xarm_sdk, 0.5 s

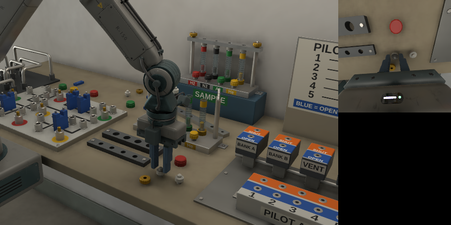R 296 -409 882, 0 0 -100, 0 -100 0, 24. Base. Camera -357 -849 1369, 77 49 -40, 55 -83 3
arm.set_servo_cartesian([296.4, -409.0, 881.9, 179.8, 0.1, 0.0])
arm.set_gripper_position(188)
base.move(0.0, 0.0, 0.0)

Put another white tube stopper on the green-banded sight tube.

arm.set_servo_cartesian([298.3, -408.3, 891.8, 179.8, 0.1, 0.0])
arm.set_gripper_position(2)
base.move(0.1, 0.0, 0.0)
